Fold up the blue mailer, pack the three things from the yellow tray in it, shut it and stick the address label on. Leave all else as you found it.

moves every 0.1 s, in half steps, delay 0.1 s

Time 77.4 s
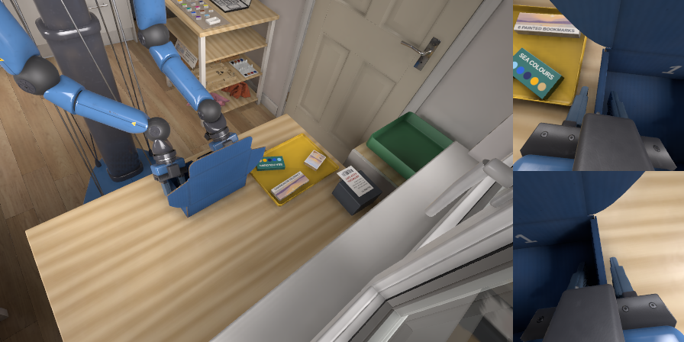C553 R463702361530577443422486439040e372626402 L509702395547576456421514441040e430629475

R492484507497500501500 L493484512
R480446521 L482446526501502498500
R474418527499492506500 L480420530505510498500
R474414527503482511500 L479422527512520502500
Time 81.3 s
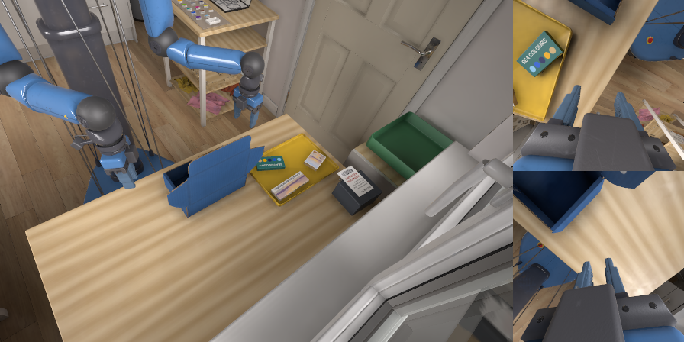C553 R433673356514598489510488401025e357629402 L513679436501600500420500560061e441629469

B500533470
B500542463
B501547458
B501547457
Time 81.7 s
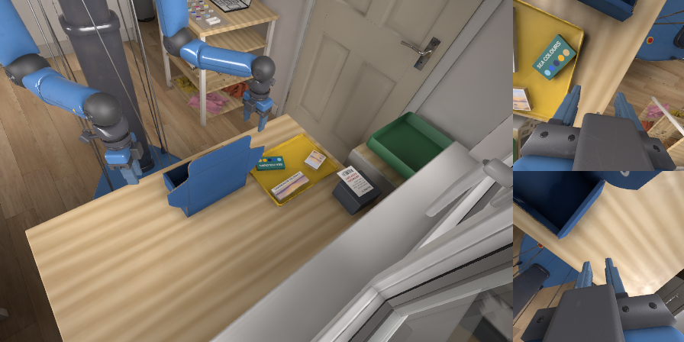C553 R436673361513598488501488401025e363629411 L523679433501600500426500567061e451629471

B501544459
B501539463
B501531470
B500521479
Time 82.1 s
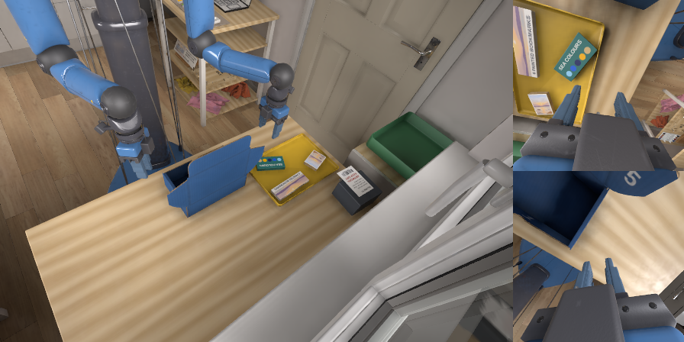C553 R441673365511598486489488401025e374629425 L536680427500600500435500576061e469629473

B500510490
hold
hold
hold
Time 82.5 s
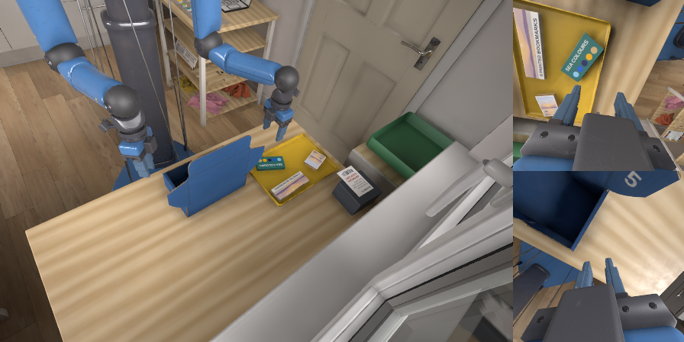C553 R441673366511598486486488402025e378629428 L538679425500600500437500578061e475629473

hold
hold
hold
hold
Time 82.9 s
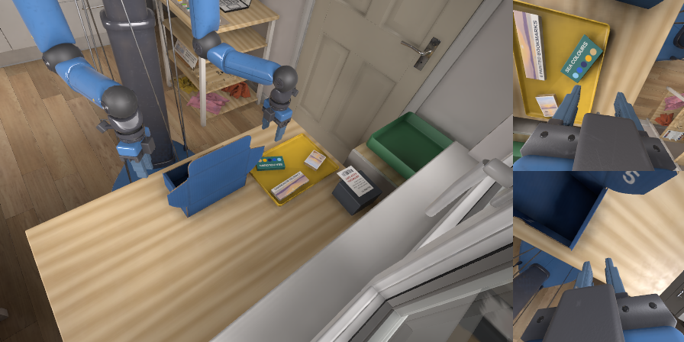C553 R441673366511598486486488402025e378629428 L538679425500600500437500578061e474629473

hold
hold
L525498470
L553500442
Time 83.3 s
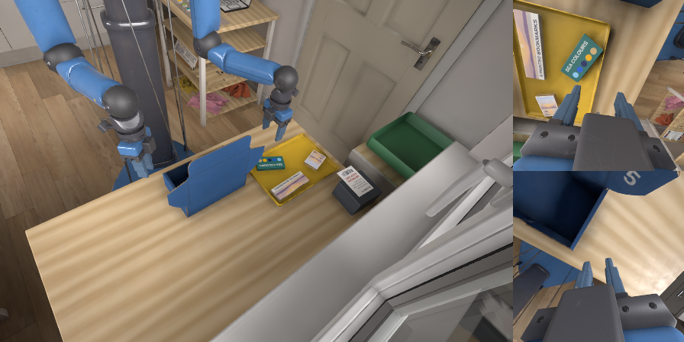C553 R441673366511598486486488402025e378629429 L538680424500600500437500578061e475629473

L563500432
L561500431
L556500428500498500500
L548500426
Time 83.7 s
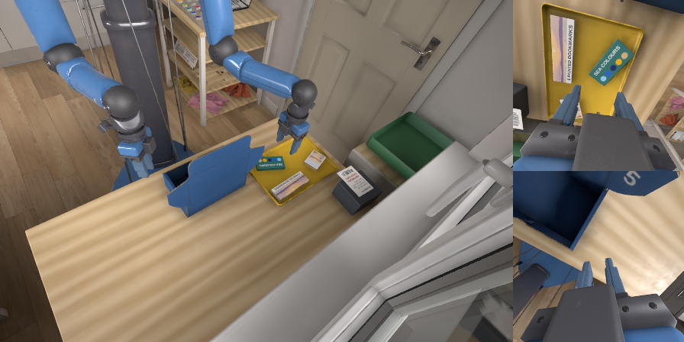C553 R441673366511598486486488402025e378629429 L552680409500600500437500578061e489626461

L530504421498498499500
L515514420498496499500
L505540435
L503560456
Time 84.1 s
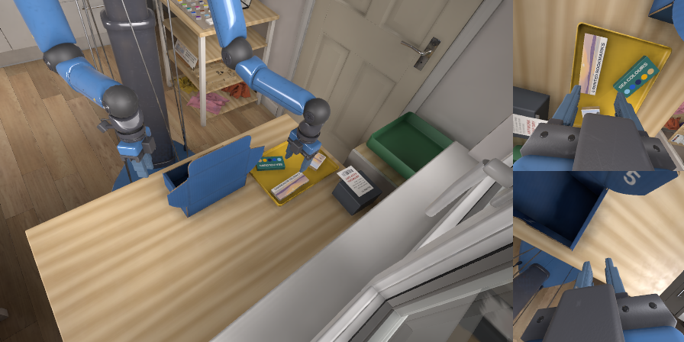C553 R441673366511598486486488402025e378629429 L558683391500600500435500576061e500620448

L500544479
hold
L499500502
hold
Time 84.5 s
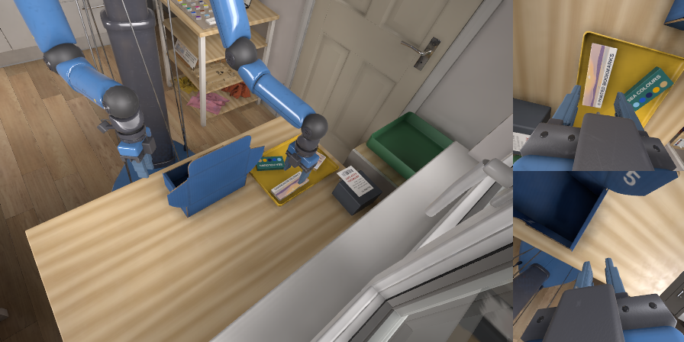C553 R441673366511598486486488402025e378629429 L558690387500600500435500576061e503617443

L497506501
L498532499500502500500
L497556496500504500500
L499556497
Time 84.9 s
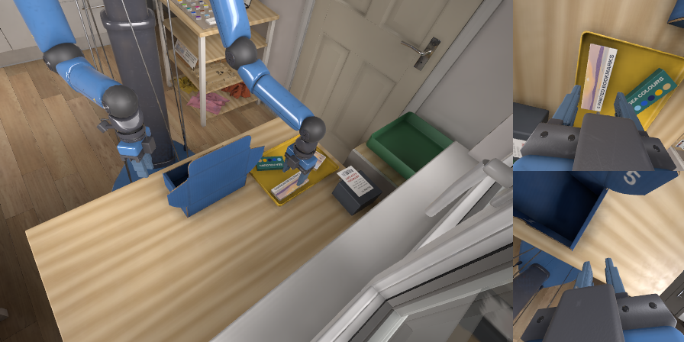C553 R441673366511598486486488402025e378629429 L558695387500600500436500577061e503617443

L501544498
L500534500
L500526500500500500496
L501516498
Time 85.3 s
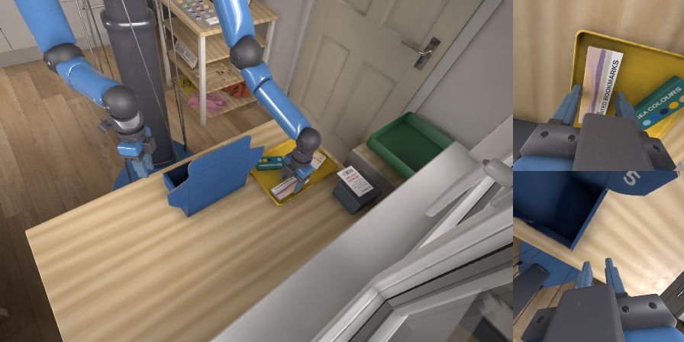C553 R441673366511598486486488402025e378629429 L558705387500600500436500577061e507613439

L503504495
L501500498500500500496
hold
L500498500500500500496
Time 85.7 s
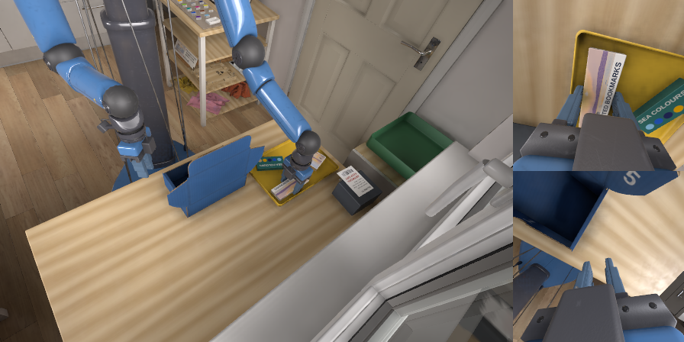C553 R441673366511598486486488402025e378629429 L558706386500600500436500577054e508612438

hold
L500500500500500500496
hold
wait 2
L502466501
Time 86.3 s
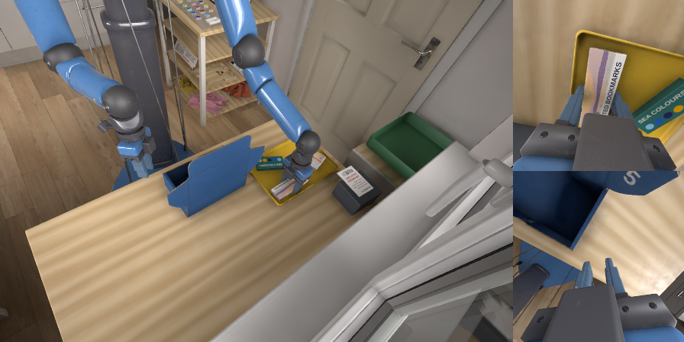C553 R441673366511598486486488402025e378629429 L558706386500600500436500577049e508612438

L500432504
L497410510
L496402520
L496418546
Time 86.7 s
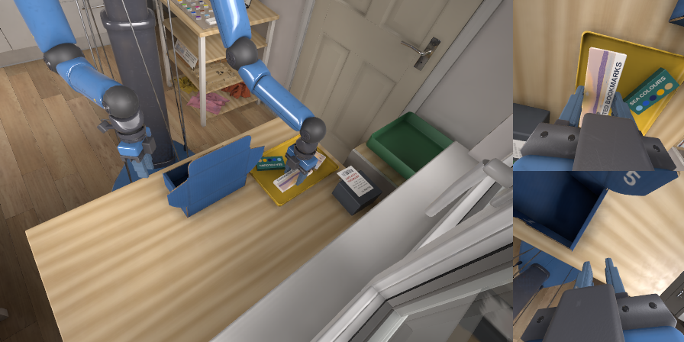C553 R441673366511598486486488402025e378629428 L558691388500600500436500577049e504616443

L494442571500502500500
L478468585
L455488589
L435498585
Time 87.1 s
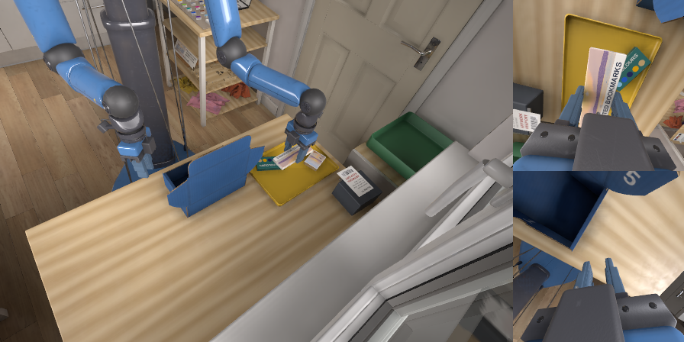C553 R441673366511598486486488402025e378629428 L553680405501600499437501578049e492625458

L423500577
L414500563502502501500
L409502547
L404502519
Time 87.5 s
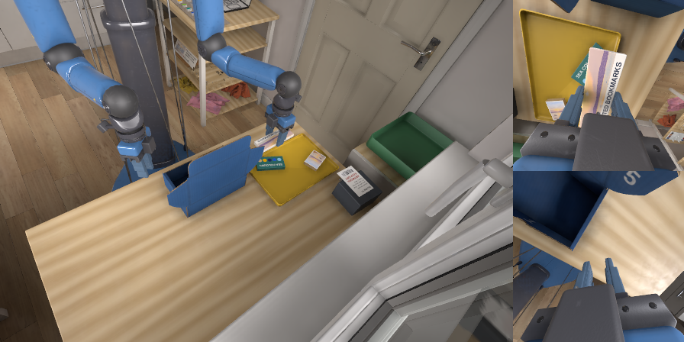C553 R441673366511598486486488402025e378629429 L537679419501600500438501578049e479628469

L401502491
L407502462
L414502444
L421502431
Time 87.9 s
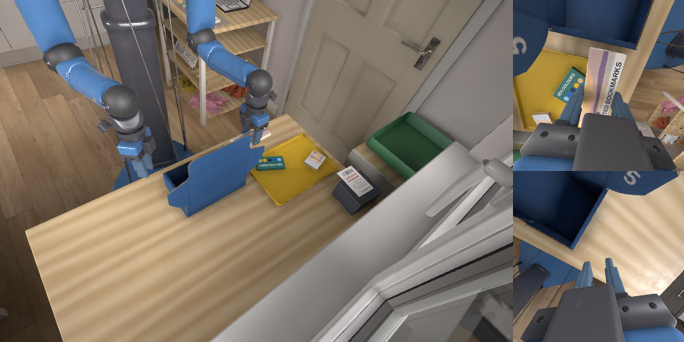C553 R441673366511598486486488402025e378628429 L514680413501600500438500578049e469629479

L424502426
L425502424
L424502426
L424502426
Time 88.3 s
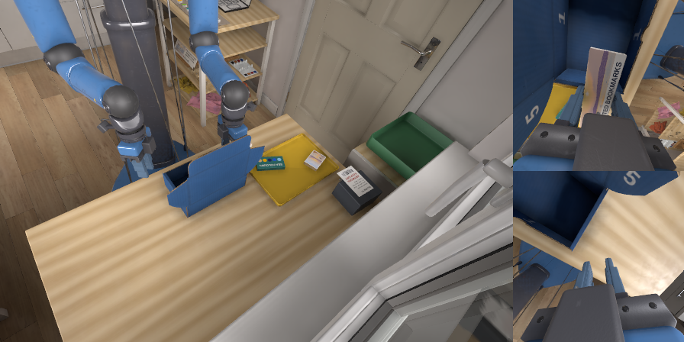C553 R441673366511598486486488402025e378629429 L499680399501600500438500578049e472629475

L427504428
L445520442
L464534461
L481524481
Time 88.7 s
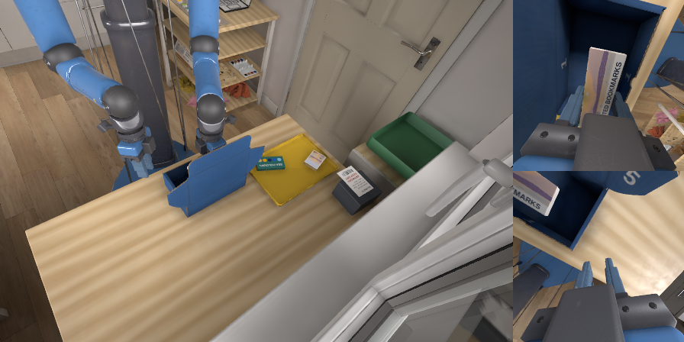C553 R441673366511598486486488402025e378629429 L485685385501600500438500578049e473628464

hold
hold
hold
hold
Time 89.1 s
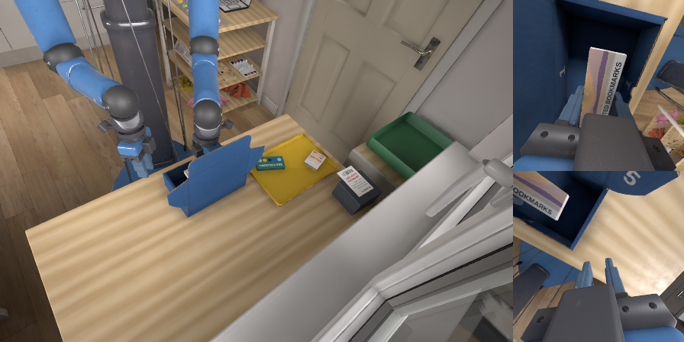C553 R441673366511598486486488402025e378629429 L484686384500600500438500578049e473628464

L501500498
L501522498
L501558498
L502578501
L502576501
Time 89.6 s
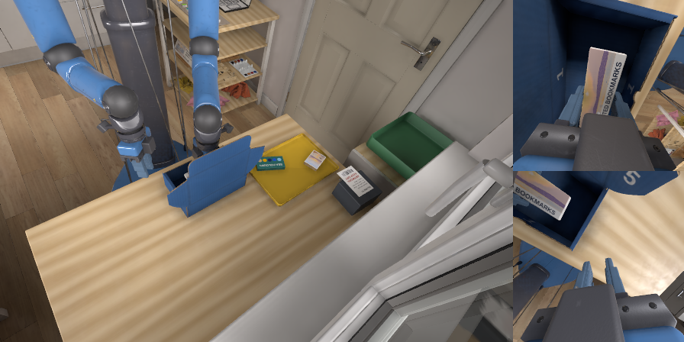C553 R441673366511598486486488402025e378629429 L484692384500600500438500578049e473628463

L500558500
L498536499
L498518499500500500515
L500506500
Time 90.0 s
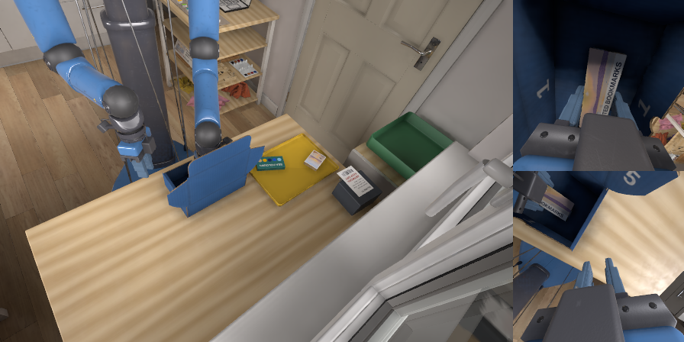C553 R441673366511598486486488402025e378629429 L484705384500600500438500578049e473628461

hold
hold
hold
hold
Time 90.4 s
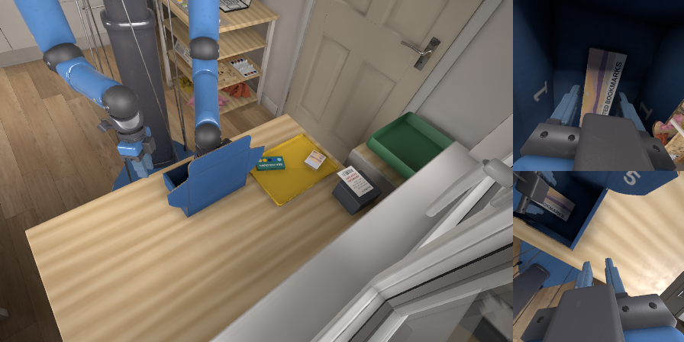C553 R441673366511598486486488402025e378629429 L484706384500600500438500578064e473628460

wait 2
L500456500
L500414500
L499400502
L504404505
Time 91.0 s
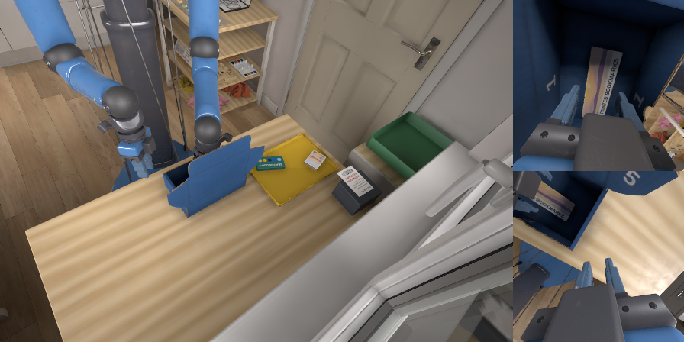C553 R441673366511598486486488402025e378628429 L484697384500600500438500578064e473628462

L525422520500502500500
L548446541500504500500
L566474555502504501500
L574492562502506501500
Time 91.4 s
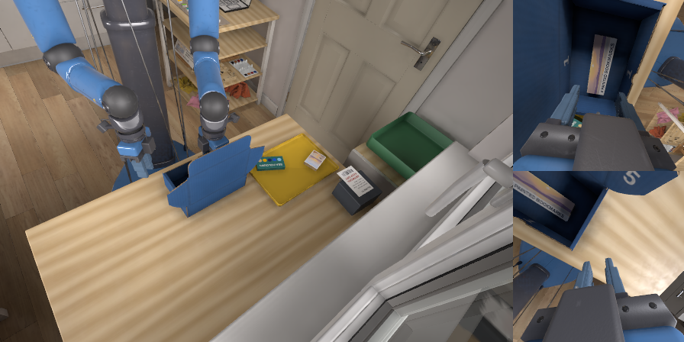C553 R441673366511598486486488402025e378629429 L490680388500600499439501579064e473628467

L577500563500506500500
L576502565501506498503
L576502565501506498500
L578500562501506498500
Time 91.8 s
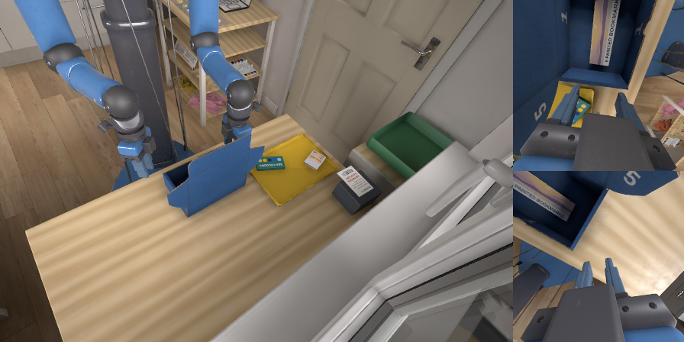C553 R441673366511598486486488402025e378629429 L508679404499600500443500582064e472629475

L580502558501510498500
L584504551500516500500
L580504529500524500500
L570504505501530498500
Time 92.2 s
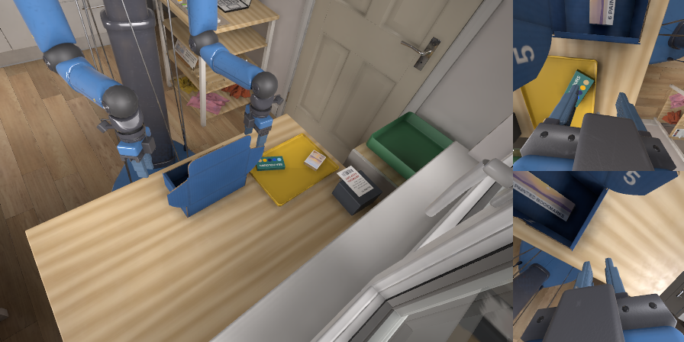C553 R441673366511598486486488402025e378629429 L526680416499600500451500587067e473629474

L556508484501534498500
L542516472501534498500
L532540469499530497500
L525558475499522497500
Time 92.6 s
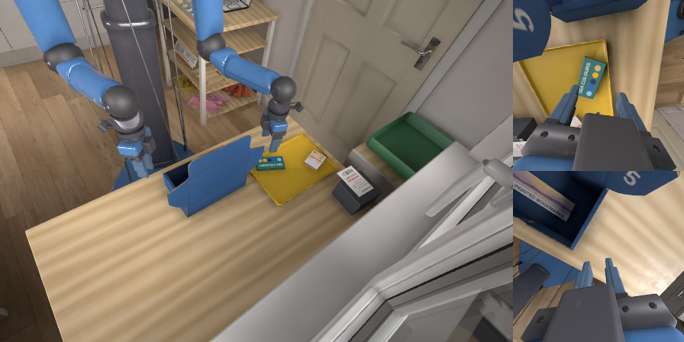C553 R441673366511598486486488402025e378629429 L537683412500600500475500597067e481628467

L514540487500512500500
L505512496
hold
hold
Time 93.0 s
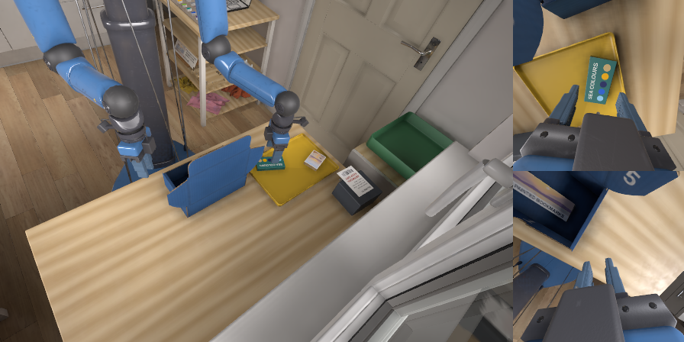C553 R441673366511598486486488402025e378629429 L540690410500600500482500598067e482628465

hold
L500530500
L501560498
L500558500
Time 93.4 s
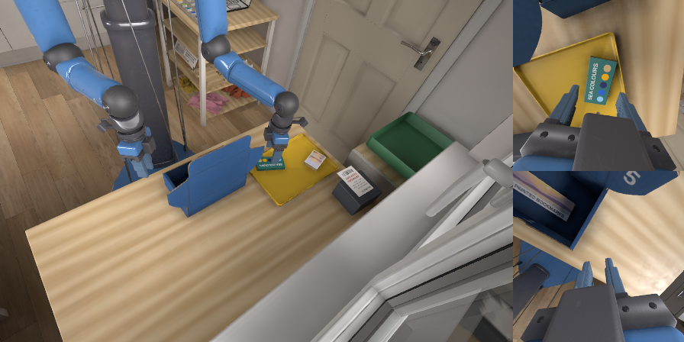C553 R441673366511598486486488402025e378629429 L540695410500600500482500598067e483627464

L500544500
L500534500
L500526500498500499496
L499514502
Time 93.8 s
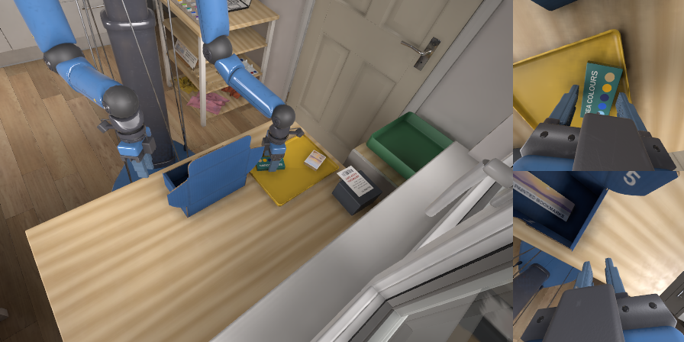C553 R441673366511598486486488402025e378629429 L540705410500600500482500598067e484627463

hold
L499500502
L499500502500500500496
hold
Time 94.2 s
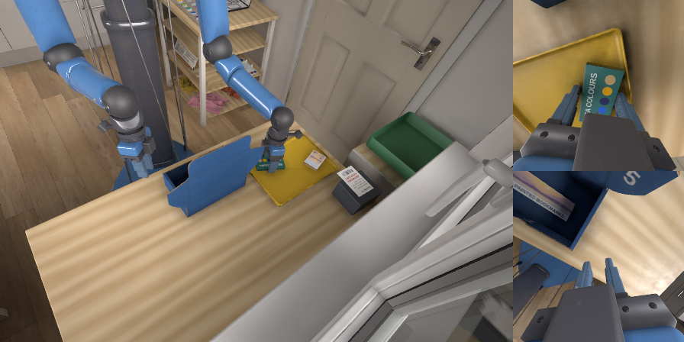C553 R441673366511598486486488402025e378629429 L540706410500600499482501598059e484627464

L500500500500500500496
hold
L500500500500500500496
hold
hold
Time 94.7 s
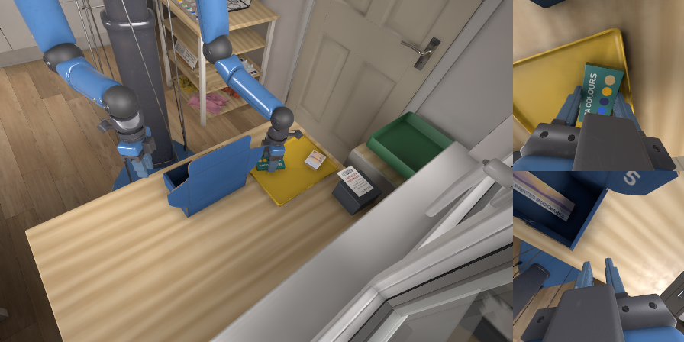C553 R441673366511598486486488402025e378629429 L540706410500600499482501598055e484627464

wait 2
L499466502
L501432503500498500500
L503410508500494500500
L504404518502490501500
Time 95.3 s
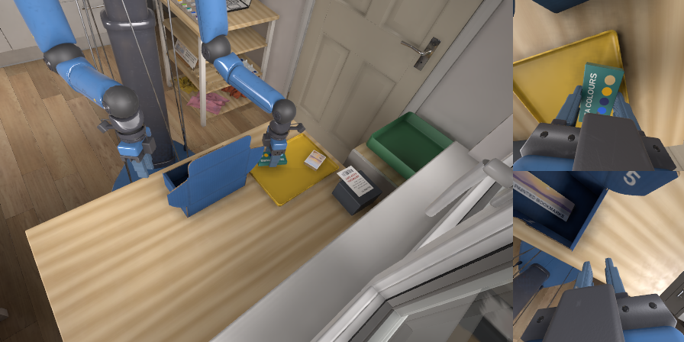C553 R441673366511598486486488402025e378629429 L540696410500600499481501598055e482628465

L506420540502480501500
L509444559500470500500
L507468569500464500500
L497486562502464501500
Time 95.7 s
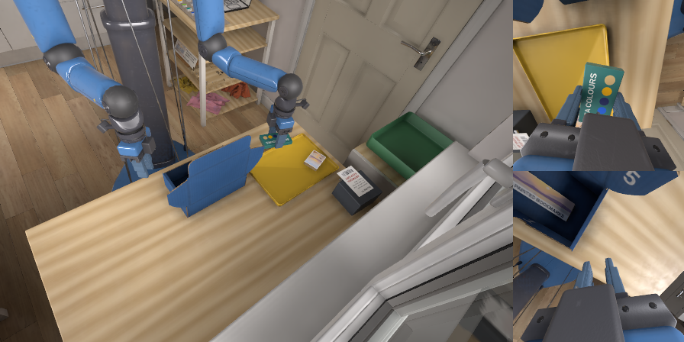C553 R441673366511598486486488402025e378629429 L541680422500600499460501592055e478629471

L466496525502470501500
L435500486500474500500
L420500455500484500500
L416500440500492500500
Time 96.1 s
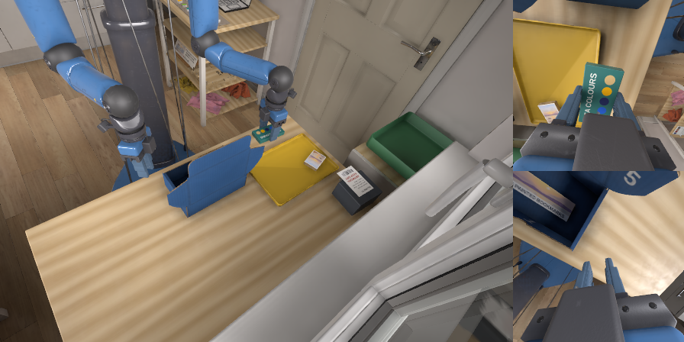C553 R441673366511598486486488402025e378629429 L530680421500600500444500583055e471629476

L419500435500496500500
L420502433499496502500
L420502433
L418500432499498502500
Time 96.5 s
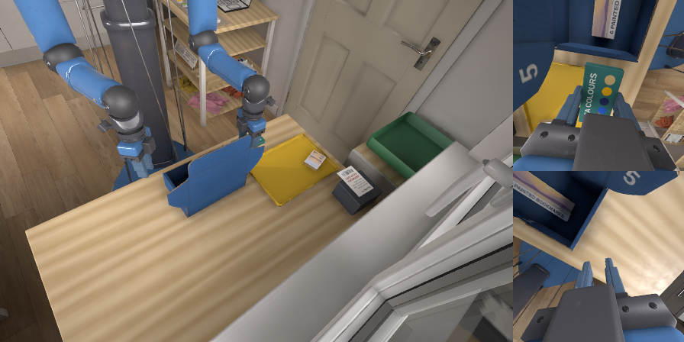C553 R441673366511598486486488402025e378629429 L514680409500600500441500581055e471629476

L418500432499498502500
L418500432499496502500
L418500432
L424504435499498502500
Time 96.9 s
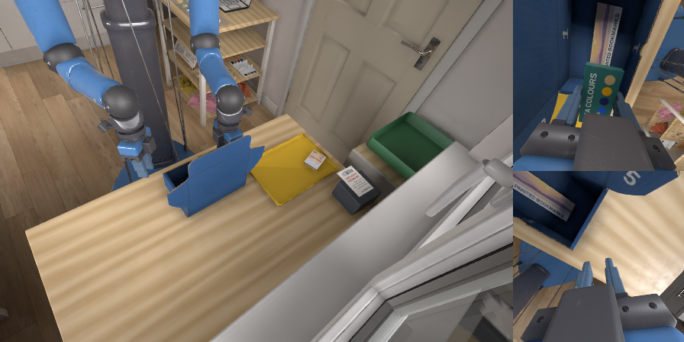C553 R441673366511598486486488402025e378629429 L494681392500600500439500579055e473629469

L441520449
L460532465
L480524483
L494508494500500500500
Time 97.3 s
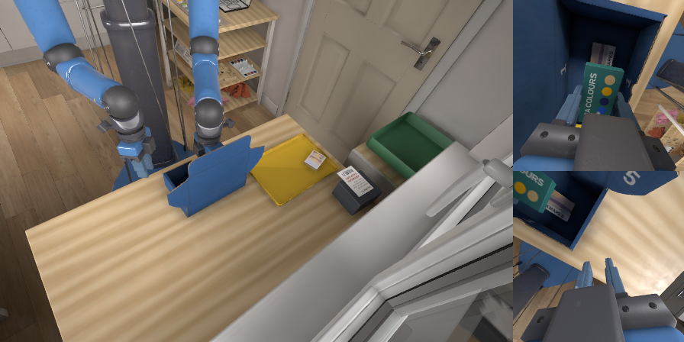C553 R441673366511598486486488402025e378629429 L484685384500600500438500579055e473628464

L500500500
hold
hold
hold
L500532500
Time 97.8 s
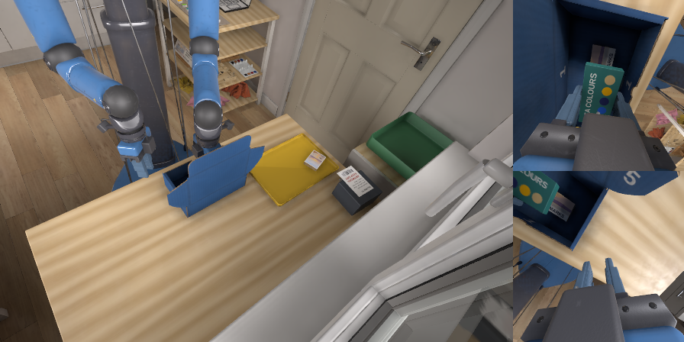C553 R441673366511598486486488402025e378629429 L484686384500600500438500579055e473628463

L500564500
L500568500
L500554500
L500538500
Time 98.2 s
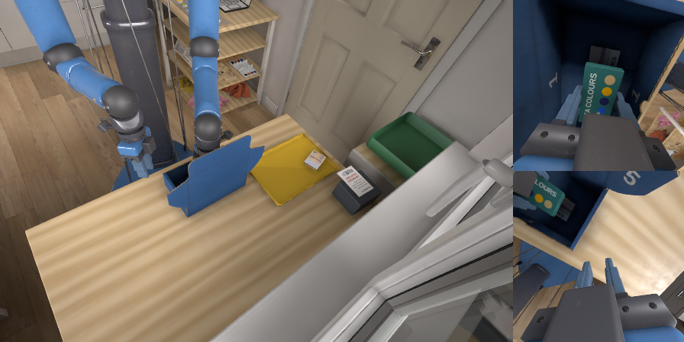C553 R441673366511598486486488402025e378629429 L484700384500600501438499579055e473628462

L500522500498500499514
L500510500
hold
hold
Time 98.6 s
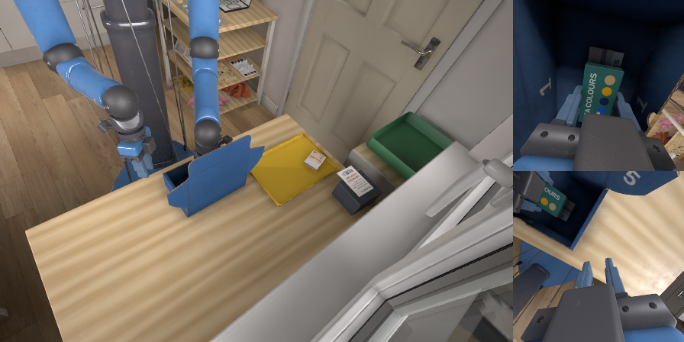C553 R441673366511598486486488402025e378629429 L484703384500600500438500579055e473628462

hold
hold
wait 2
L500454500
L502408501
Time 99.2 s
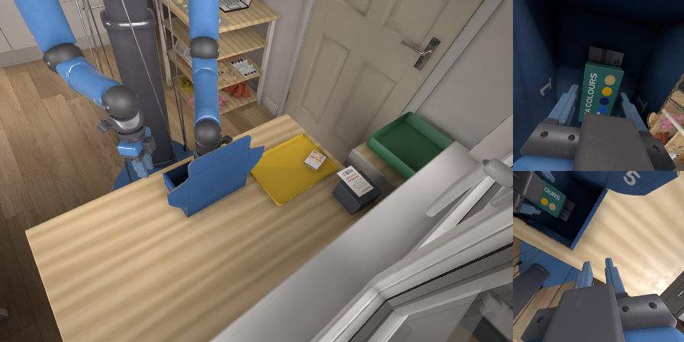C553 R441673366511598486486488402025e378629429 L484702384500600500438500579069e473628462

L506396506
L515406515
L541438538502498501500
L567474558502496501503
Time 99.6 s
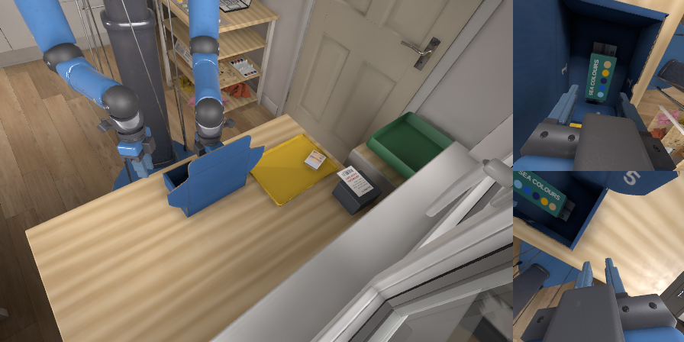C553 R441673366511598486486488402025e378629429 L486682385500600499438501579069e473628464

L580494567500496500500
L583500569
L582500568501498498500
L582500568501496498500
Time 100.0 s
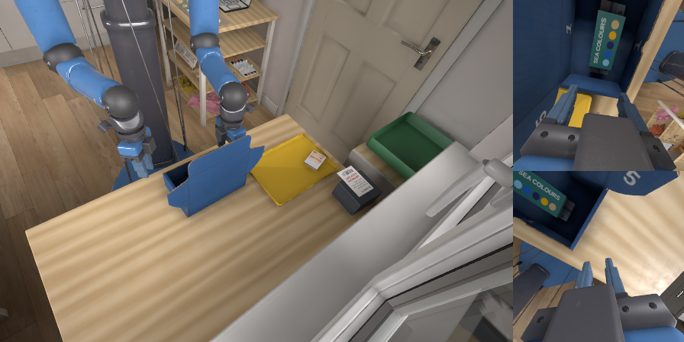C553 R441673366511598486486488402025e378629429 L502679399500600499436500577072e472629473

L583502566501496498500
L584502564503496499500
L590502557502494501500
L596502546500494500500
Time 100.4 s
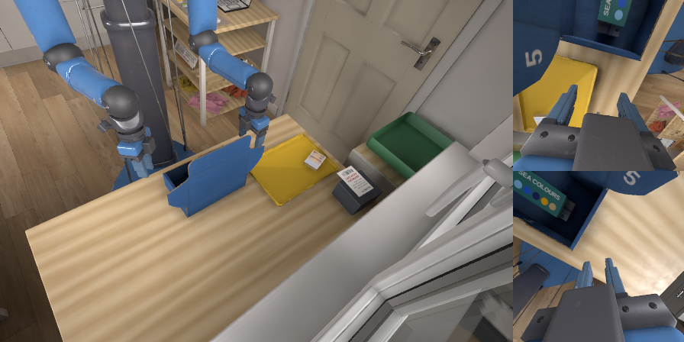C553 R441673366511598486486488402025e378629429 L520679413500600500434500575072e471629476

L601502535501492498500
L605502524501490498500
L605502510501488498500
L606502501501488498500
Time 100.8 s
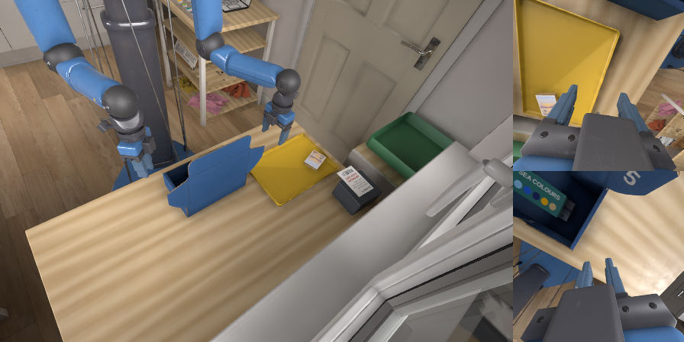C553 R441673366511598486486488402025e378629429 L545680422499600499428500570072e483628468

L607502498501488498500
L608504496501486498500
L605508494501486498500
L600516494501488498500
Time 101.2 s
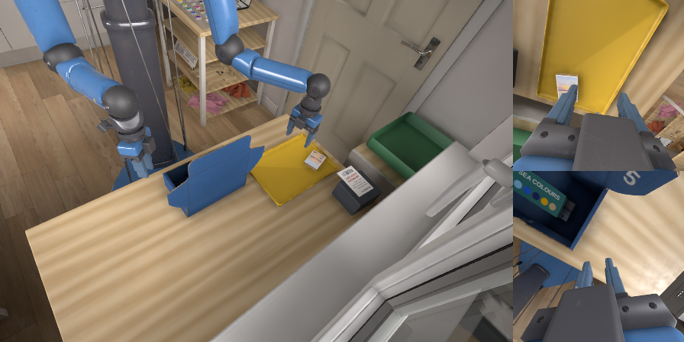C553 R441673366511598486486488402025e378629429 L565681421499600500423500563072e496624461

L590536496500492500500
L577554495498494499500
L545538497499496497500
L514512499
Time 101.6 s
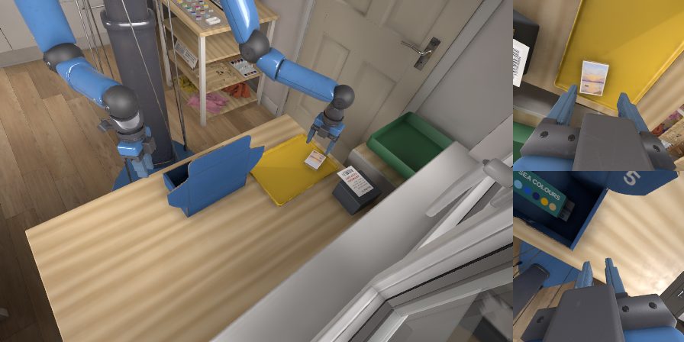C553 R441673366511598486486488402025e378629429 L585689420499600500418499558072e515615455

hold
hold
hold
hold
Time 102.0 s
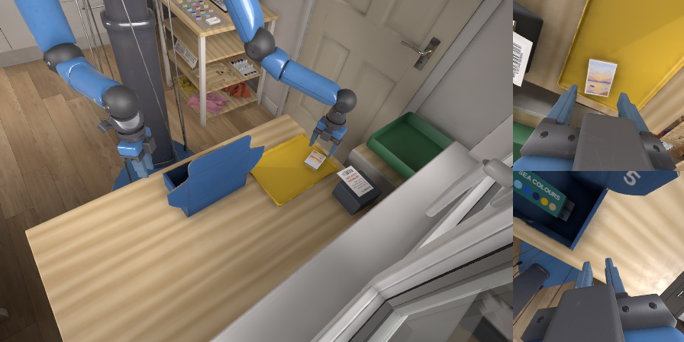C553 R441673366511598486486488402025e378629429 L587690420500600500418500557072e517614454

L494532494
L489560490500502500500
L493558492
L499542497
